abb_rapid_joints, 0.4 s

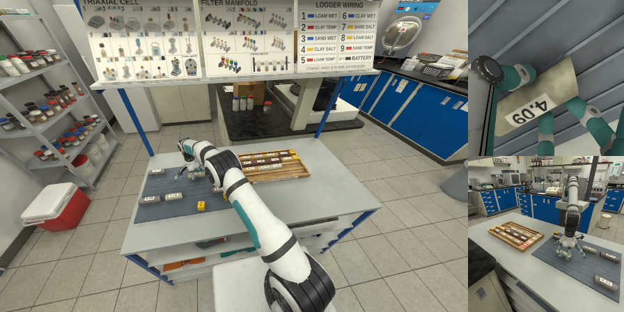R joints -25 64 53 -1 60 26, 721 302 892, 5 0 -100, 100 -2 5, 44, tips 0 -30 146, 113 -37 129, 17 24 147, -18 25 147, -112 -36 129. Torso joints 711. Base. Camera 25 173 1663, 72 -14 -68, -18 -98 0
MoveAbsJ [-24.9,64.3,52.9,-1.4,59.9,26.4], vmax, fine, tool0;
g_MoveTo 44.1;
Set_thumb [0.0,-30.0,146.5];
Set_index [112.6,-36.7,129.2];
Set_middle [17.3,24.0,146.6];
Set_ring [-18.0,24.8,147.0];
Set_little [-112.5,-36.4,129.2];
Set_torso [711.2];
Set_base [0.0,0.0,0.0];

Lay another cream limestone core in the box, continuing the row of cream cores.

g_MoveTo 23.2;
Set_thumb [0.0,-27.0,145.8];
Set_index [113.0,-36.4,128.8];
Set_middle [13.4,19.0,146.6];
Set_ring [-14.0,18.9,146.9];
Set_little [-112.7,-36.4,129.0];
